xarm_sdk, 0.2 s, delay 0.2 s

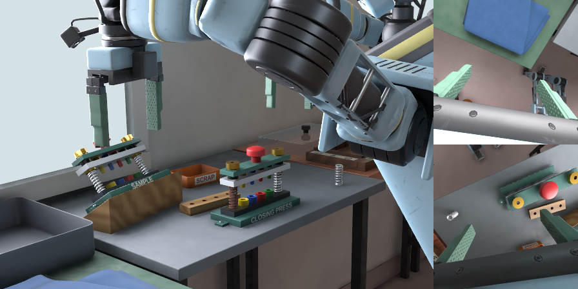R 449 -183 230, -5 17 -98, 35 93 14, 110. L 378 492 306, 0 0 -100, 0 -100 0, 110. Base. Camera -260 1271 518, 52 -82 -23, -85 -53 -2
right.set_servo_cartesian([449.1, -183.2, 230.1, 171.6, -6.1, 160.2])
right.set_gripper_position(850)
left.set_servo_cartesian([378.2, 491.6, 306.3, -180.0, -0.1, 0.0])
left.set_gripper_position(850)
base.move(0.0, 0.0, 0.0)

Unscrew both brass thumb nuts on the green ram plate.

right.set_servo_cartesian([450.8, -176.1, 230.2, 177.4, -3.0, 150.8])
left.set_servo_cartesian([378.3, 491.6, 305.5, -180.0, 0.0, 0.0])
base.move(-0.1, 0.0, 0.0)
